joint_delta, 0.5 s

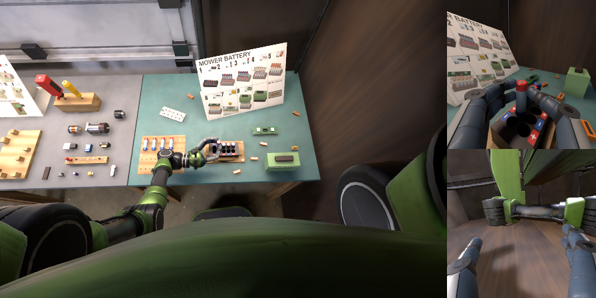R joints 0 -60 99 2 109 0, -1 -227 1275, -13 -2 99, -99 3 -13, 126, tips 0 -75 146, 12 74 147, -12 74 147. L joints -3 2 54 84 -94 -36, 447 -24 952, 50 -86 -2, -86 -50 -5, 13, tips 0 15 144, 12 -16 145, -12 -14 146. Torso joints 814. Base. Head -7 68. Camera 87 -7 1794, 37 -4 -93, -12 -99 0

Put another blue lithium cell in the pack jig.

Rt500500500i500500500m500500500 L500524437497505462487t500492497i500505498m500510496 B500500500 E500500
